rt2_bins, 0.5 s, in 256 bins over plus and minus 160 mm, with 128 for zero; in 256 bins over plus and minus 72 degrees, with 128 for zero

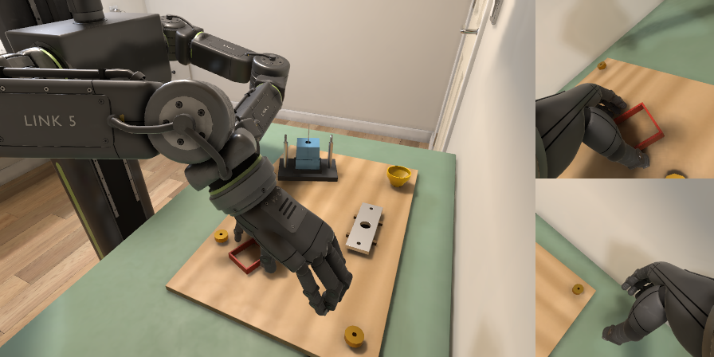R 656 -299 971, -1 1 -100, 100 0 -1, 58, tips 13 4 104, 18 74 105, 4 74 105, -10 75 102, -23 75 92. L 506 -158 812, -9 -22 -97, -93 38 0, 70, tips 13 2 105, 18 -81 105, 4 -81 105, -11 -81 102, -23 -80 90. Base. Camera 736 -518 1261, -38 73 -57, 90 44 -4

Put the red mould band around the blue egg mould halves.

0 128 128 128 128 128 128 72 128 128 128 128 128 128 128 128 128 128 128 128 128 128 128 129 128 126 128 128 128 40 128 126 128 128 130 128 128 130 128 128 130 128 128 131 129 128 128 128
